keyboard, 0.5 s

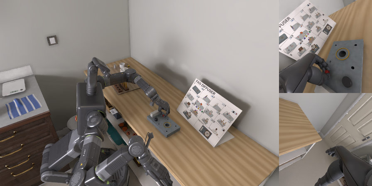R 80 850 478, 0 100 0, 87 0 -49, 96, tips 15 -12 123, 21 106 124, 4 106 125, -13 107 122, -28 104 102. L 174 985 1059, 0 100 0, -99 0 14, 5, tips 14 -36 124, 23 -55 125, 6 -56 125, -10 -43 56, -22 -42 51. Base. Camera 1033, -1 59 81, 100 1 0

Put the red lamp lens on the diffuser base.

L> r2 z5 thumb -1 15 4 index 2 -10 3 middle 0 -10 3
